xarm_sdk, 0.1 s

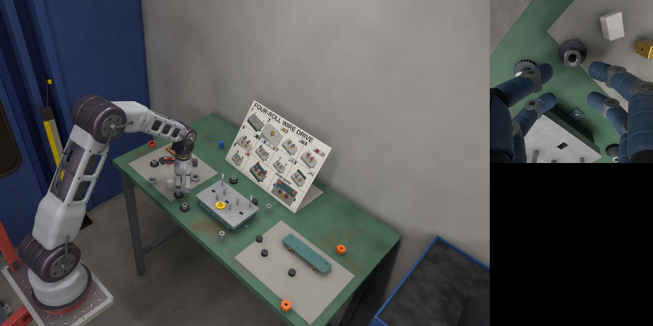R 835 56 61, 0 0 -100, 68 74 0, 35, tips 18 -26 147, 18 25 147, -18 26 147, -18 -26 147. Base. Camera 125 -819 1156, 59 48 -65, 69 -72 9
arm.set_servo_cartesian([834.7, 55.9, 61.0, 180.0, -0.1, 137.4])
arm.set_gripper_position(237)
arm.move_thumb(18.1, -25.7, 146.7)
arm.move_index(18.4, 25.5, 146.9)
arm.move_middle(-18.4, 25.7, 146.6)
arm.move_ring(-18.4, -25.7, 146.6)
base.move(0.0, 0.0, 0.0)

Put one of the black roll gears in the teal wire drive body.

arm.set_servo_cartesian([834.7, 56.0, 51.0, 179.8, -0.2, 137.3])
arm.move_thumb(18.0, -25.8, 146.7)
arm.move_index(18.4, 25.6, 146.9)
arm.move_middle(-18.4, 25.8, 146.5)
arm.move_ring(-18.4, -25.8, 146.5)
base.move(0.0, -0.1, 0.0)
